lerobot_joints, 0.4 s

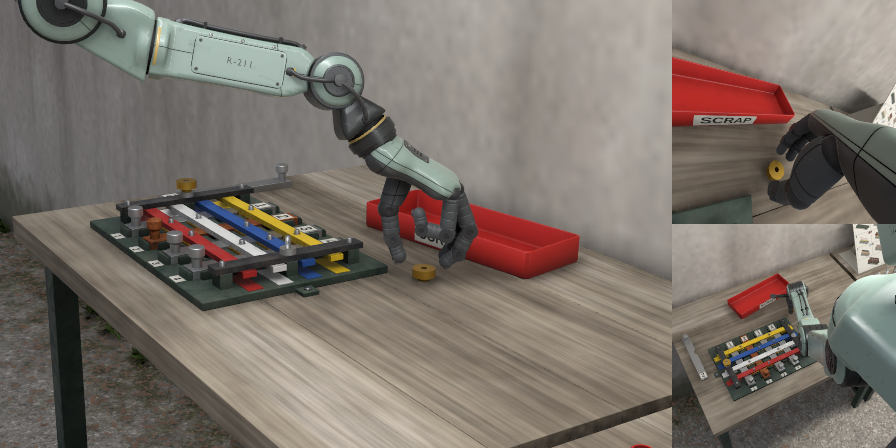R joints 28 34 44 -13 -43 21, 698 -347 28, 0 0 -100, 74 -68 0, 43, tips 19 24 148, 31 86 150, 8 86 150, -13 49 79. Torso joints 828. Base. Camera -262 -1365 501, 59 75 -30, 78 -62 1
{"j1.pos": 28.3, "j2.pos": 33.9, "j3.pos": 44.2, "j4.pos": -12.8, "j5.pos": -42.6, "j6.pos": 20.7, "grip.pos": 37, "thumb_x.pos": 19.1, "thumb_y.pos": 24.1, "thumb_z.pos": 148.4, "index_x.pos": 31.0, "index_y.pos": 85.9, "index_z.pos": 149.8, "middle_x.pos": 8.3, "middle_y.pos": 86.5, "middle_z.pos": 149.9, "ring_x.pos": -13.3, "ring_y.pos": 48.6, "ring_z.pos": 79.1, "t1.pos": 827.7, "forward.pos": 0.0, "left.pos": 0.0, "turn_left.pos": 0.0}

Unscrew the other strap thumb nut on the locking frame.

{"j1.pos": 22.9, "j2.pos": 25.2, "j3.pos": 64.8, "j4.pos": -17.7, "j5.pos": -56.6, "j6.pos": 30.1, "grip.pos": 37, "thumb_x.pos": 19.0, "thumb_y.pos": 24.9, "thumb_z.pos": 148.4, "index_x.pos": 31.0, "index_y.pos": 85.5, "index_z.pos": 149.8, "middle_x.pos": 8.3, "middle_y.pos": 86.4, "middle_z.pos": 149.9, "ring_x.pos": -13.3, "ring_y.pos": 48.7, "ring_z.pos": 79.2, "t1.pos": 827.7, "forward.pos": -0.1, "left.pos": 0.0, "turn_left.pos": 0.0}
